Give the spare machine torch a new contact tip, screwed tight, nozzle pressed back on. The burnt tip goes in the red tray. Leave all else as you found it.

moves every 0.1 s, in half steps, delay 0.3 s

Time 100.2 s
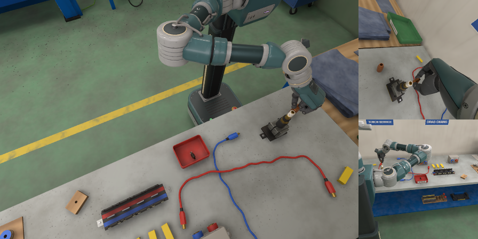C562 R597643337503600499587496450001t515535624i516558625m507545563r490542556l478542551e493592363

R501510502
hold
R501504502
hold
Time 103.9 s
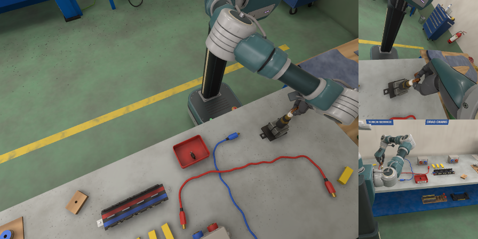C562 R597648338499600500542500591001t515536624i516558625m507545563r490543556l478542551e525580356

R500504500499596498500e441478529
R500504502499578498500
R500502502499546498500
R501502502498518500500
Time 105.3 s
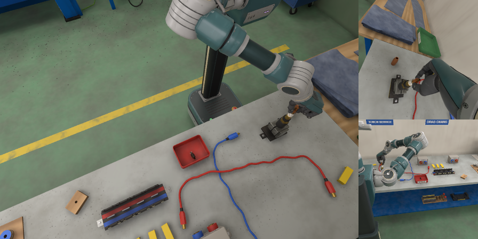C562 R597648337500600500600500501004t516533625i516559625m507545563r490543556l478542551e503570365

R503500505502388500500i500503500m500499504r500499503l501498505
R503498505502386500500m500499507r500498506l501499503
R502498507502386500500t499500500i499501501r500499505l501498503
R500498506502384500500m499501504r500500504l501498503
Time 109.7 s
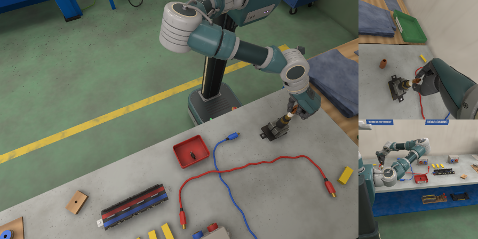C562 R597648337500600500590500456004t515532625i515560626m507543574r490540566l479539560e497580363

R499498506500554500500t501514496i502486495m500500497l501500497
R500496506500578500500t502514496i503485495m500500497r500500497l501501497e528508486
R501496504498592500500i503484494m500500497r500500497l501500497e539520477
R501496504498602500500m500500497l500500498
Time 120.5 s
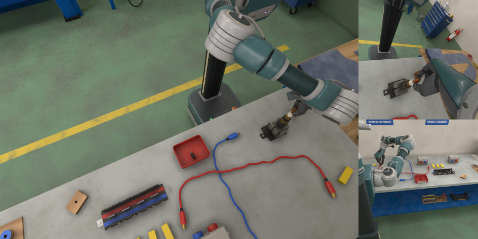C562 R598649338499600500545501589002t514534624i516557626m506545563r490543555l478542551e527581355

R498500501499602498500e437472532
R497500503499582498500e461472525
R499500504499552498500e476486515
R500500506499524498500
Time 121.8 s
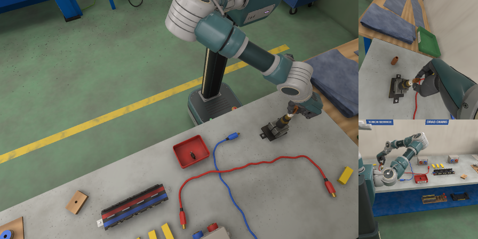C562 R597649337500600500600500498004t515533624i516559626m506545563r490543555l478542551e503571364

R503498503502398500500t500494500i499507499m500498503r500498504l500499504
R503498503502388500500t499497500i499505499m500499504l500499503
R503498505502386500500m500499508r500498507l501498506
R503498505502386500500r500499504l500500503
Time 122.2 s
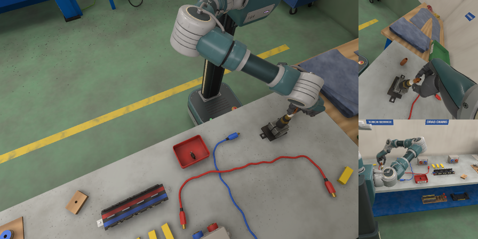C562 R597649337500600500591500542009t516530624i516562626m506545563r490543556l478542551e505580360

R501498504500386500500i500499500m500500503l500500503e606508487
R499498506500386502500m500500502r500500502l500500502
R499498506500384502500m500500502
R499498506500384502500r500500502e583494506
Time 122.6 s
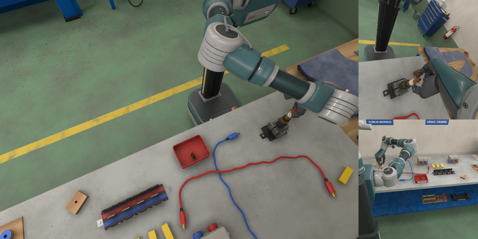C562 R597649338501600500531499595013t515528624i515567625m506543570r490541562l478540556e523588354

R499498506500386502500m500500502r500500502l500500501e571472513
R499496506497386503500m500500502e559450521
R499496504497386503500
R500498502498386501500l501499501
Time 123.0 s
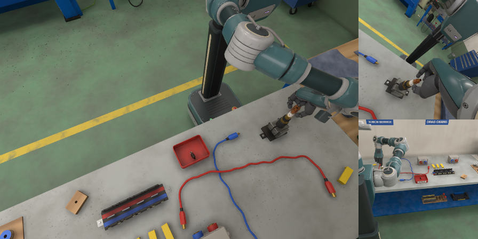C562 R597649338501600501451500587012t515528624i515566625m507543572r490541564l478540558e541588354

R498500501500386502500
R500498502500386502500
R501498502500386502500
R501498502500386500500
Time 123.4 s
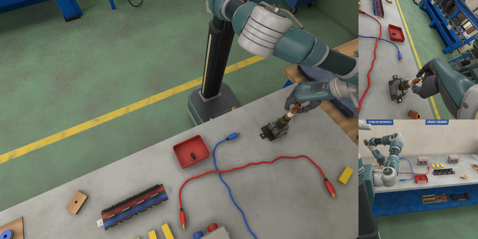C562 R597649339501600501403500523012t515528624i515566625m507543574r490541566l479539559e548580357

R500498500500386500500e443472504
R500498500500386500500
R502500500500386502500
R504500501500386500500
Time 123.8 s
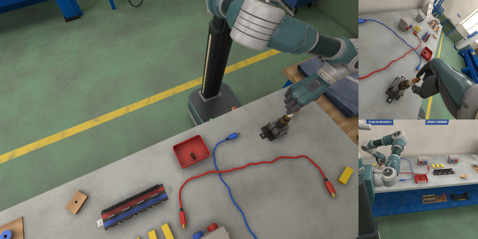C562 R597649339500600501417500444012t515528624i515566625m507543574r490541566l479539560e542575358

R504500499500388500500
R502500499502388500500e391514514
R502500499502388500500
R502498500500396498500
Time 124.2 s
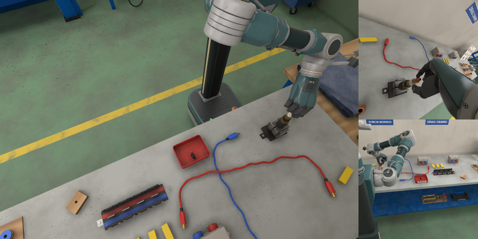C562 R597649338500600500486500401012t515528624i515566625m507543574r490541566l479539560e526572359

R502500500500406498500
R502500499500414498500
R502500499502424499500
R502498500502446499500e478512505
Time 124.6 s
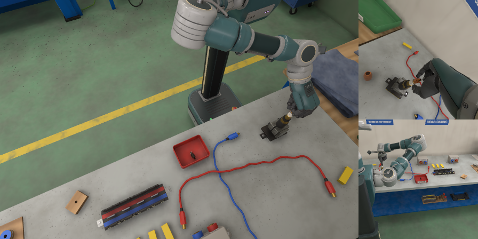C562 R597649338499600500559500419012t515528624i515566625m507543574r490541566l479539560e505576362

R502498500500474498500
hold
hold
hold
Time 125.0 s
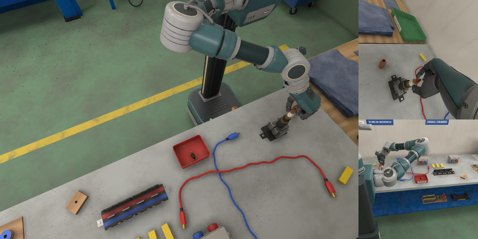C562 R597649337500600500590500456012t515528624i515566625m507543574r490541566l479539560e498580363

Rt500504500i500496500
hold
R500498500i500496500
Rt500503500i500496500
Rt500503500i500496500
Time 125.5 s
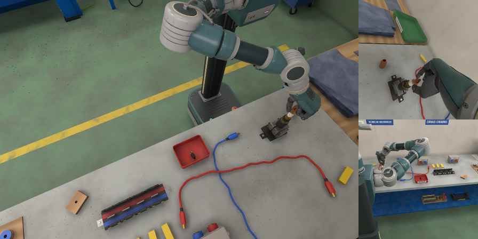C562 R597649337500600500590500456010t515529624i515564625m507543574r490541566l479539560e497580363

R501500502500502500500t500499500i500496500
Rt500498500i501495500
R501500504500506500500i501495500
R501498504500528500500i501495500
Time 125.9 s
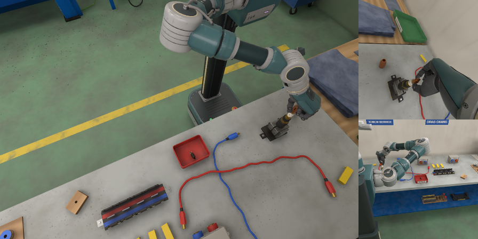C562 R597649337500600500590500456005t515532624i516560625m507543574r490541566l479539560e497580363

R501498504500554502500t500505499i500496498
R501500504500580502500t501511498i501491496m500500498r500500498l500500498e529508484
R499500504498594500500t501515496i502486494m500500497r500500497e543524476
R499498504499606498500t502513496m500500497l501500497
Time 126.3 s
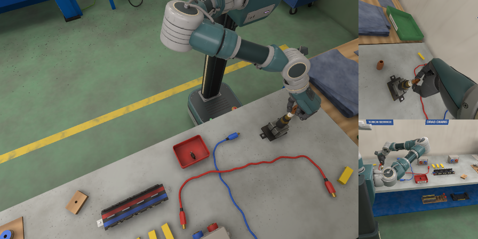C562 R597649337500600500583500444005t515530624i516557626m507543574r490541566l479539560e498579363

R500498506498612500500t502513496m500500497r500500497
R500498506498614501500m500500497r499500497l501501497
R500498508498614501500m500500497e610476488
R500498508500616502500t503512496i502485494m500500497r500500497l500500498e609480494
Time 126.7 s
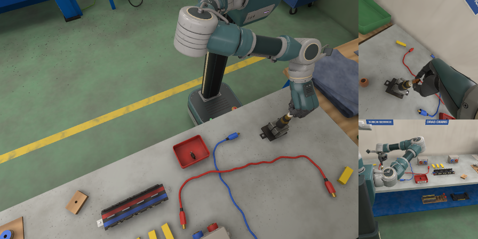C562 R597649337501600501528500404002t514533624i516556625m507543571r491541563l479539557e507580360

R500498508500616502500m500500497l500500498e599492498
R500498506500614502500m500500497r500501497l500500498e589488506
R500498506500614500500i503486495m500500497l500501498e582484512
R500498506500616500500e575484514
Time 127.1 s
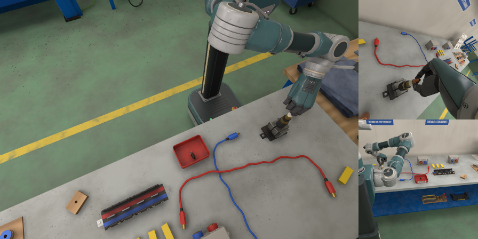C562 R596649338500600500448500414002t514534624i516556625m507543567r490541560l479540554e529576357

R501498504500616500500
R501498502500614500500m500501498r500501499l500501499e537522499
R501498502500614498500
R502498500500614498500
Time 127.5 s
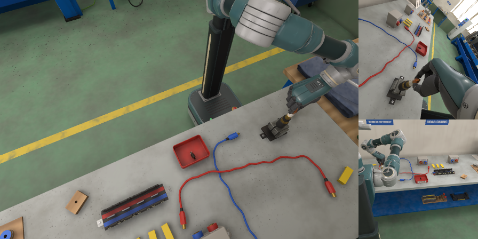C562 R596649338500600499402500480002t514533624i517556625m507544564r490541557l479540552e545573359

R502498500500616498500t504513496m500501500r499501499
R502498499500616498500e476520488
R503498497500616498500
R503498497499614498500e437516487
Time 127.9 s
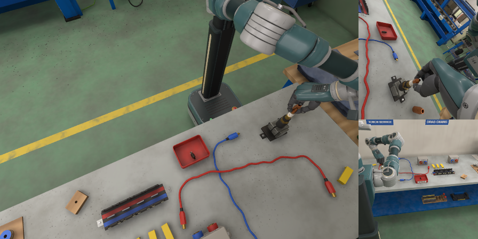C562 R597649339500600500418500558002t513533624i518556626m507545563r490542556l478541551e550578358

R501500496499614498500t506512497
R501500496499616498500
R501500496499616498500
R499500498499616498500e399478516
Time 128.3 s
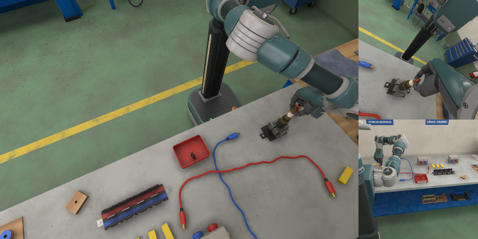C562 R598649338499600500487500599002t514534623i518557626m507545563r489543556l478541551e541582355

R496500499499616498500e397478524
R496500499499616498500e399488526
R498500500499612498500
R498500501497598497500e441470531
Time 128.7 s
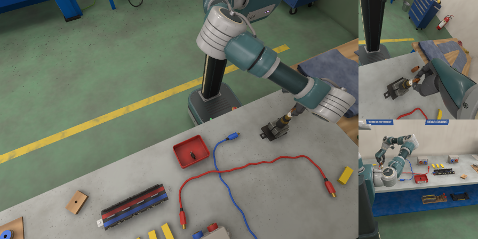C562 R598649337499600500564501577002t516534624i517557626m507545563r489543556l478541551e522579356

R497500503497580497500e463472526
R499500504499550498500e478486515
hold
R501500504500504500500
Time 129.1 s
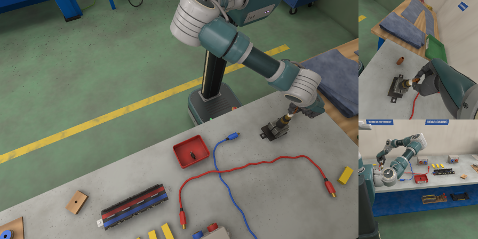C562 R598649337500600500599500512002t517534624i517557626m507545563r489543556l478541551e506574362

hold
Rt501509497i501487495
Rt501504499i500494498
Rt501500500i500501500
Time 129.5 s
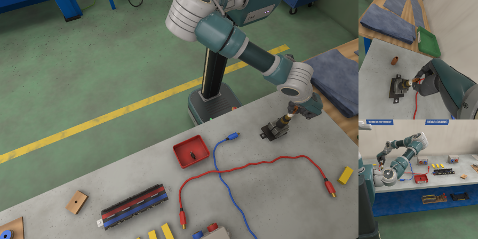C562 R598649337500600500600500497002t516534624i517557626m507545563r489543556l478541551e503571364

Rt501499500
R500500502500498500500t501499500i501502500
R501500502500476500500t500498500i500502500
R503500503500450500500t500496500i500505500m500500501r500500501
R502500500500422500500t499494500i498507499m500499505r500499502l501498503
R501498502500402500500t499496500i498505499m500499506r500498506l501498505
R503498503500390500500t499499500m500500506r500499504l500499504
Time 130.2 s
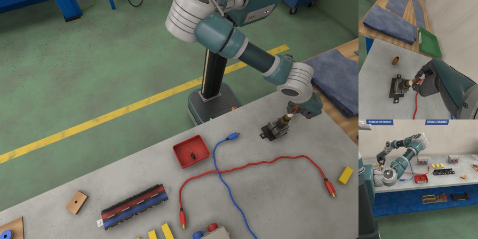C562 R597649337500600500600500504006t517532624i518560626m507545563r489543556l478541551e503573363

R503498505500386500500m500500503l500500502
R503498505502384500500m499500502r501498503l500500502
R500498506501384502500m499500502r501498504e611512484
R500498506500386502500
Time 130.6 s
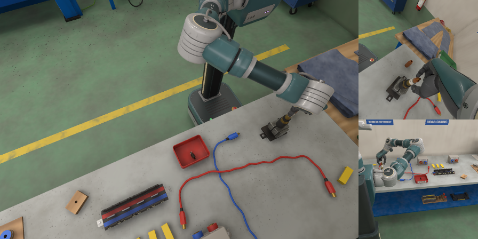C562 R597649337500600500577500564013t516527624i516566625m507544569r490541561l479539555e512585357

R499498506500386502500m500500502r500500502l500500502
R499498506500384502500m500500502
R499498506499384504500r499501501e575474514
R499500506497386503500m500500502l501500501e565450520
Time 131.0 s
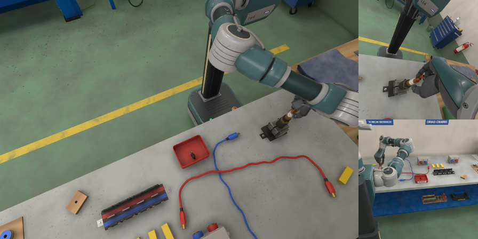C562 R598649338501600500505500600013t516528624i515566625m506544571r491539565l478539557e532588353

R497498503497386503500e546446522
R497498503498386501500
R498498501500386502500
R500498500500386502500
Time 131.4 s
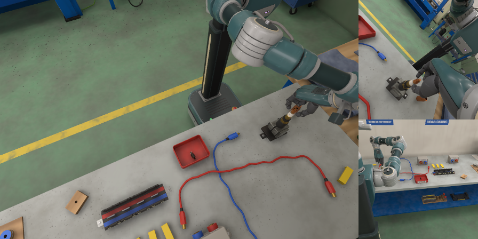C562 R597649339501600501430500571013t516528624i515566625m506544573r490540566l478539559e547584355

R500498502500386502500e475468508
R501498502500386500500
R501498502500386500500
R502498500500386500500
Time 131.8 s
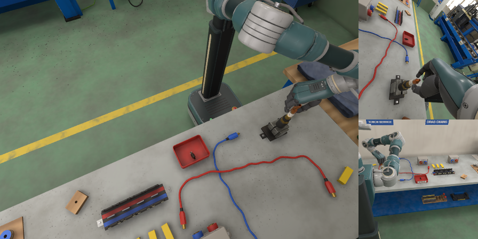C562 R596649338500600501400500497012t516528624i515566625m506544574r490540566l479539559e548577358

R502500500500386500500
R502500500500386500500
R502500499500386500500
R504498499500386500500
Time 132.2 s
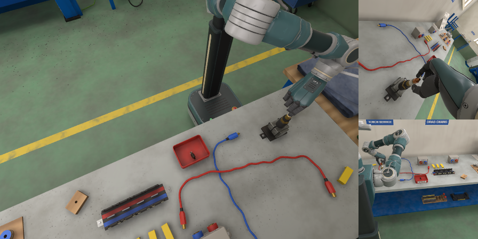C562 R597649338500600501435500424012t516528624i515566625m506544574r490540566l479539559e536571359

R504498499500388500500
R502500500500396500500
R502502500502404500500e426524517
R502500500502412499500
